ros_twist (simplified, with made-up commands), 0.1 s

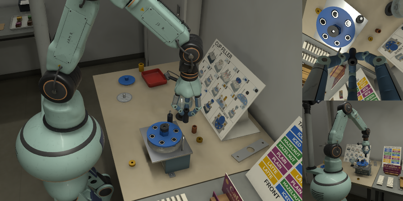R 396 -159 1039, 0 0 -100, 100 6 0, 16, tips 0 -16 145, 14 7 146, -14 8 146. Base. Camera 51 -893 1727, 22 75 -62, 96 -29 -2

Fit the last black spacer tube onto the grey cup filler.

twist: {linear: {x: -0.070, y: -0.144, z: 0.013}, angular: {x: 0.00, y: 0.00, z: 0.00}}
gripper: {position: 0.001}
thumb: {thumb_x: 0.000, thumb_y: 0.000, thumb_z: 0.000}
index: {index_x: 0.000, index_y: 0.000, index_z: 0.000}
middle: {middle_x: 0.000, middle_y: 0.000, middle_z: 0.000}
cmd_vel: {linear: {x: 0.000, y: 0.000}, angular: {z: 0.00}}
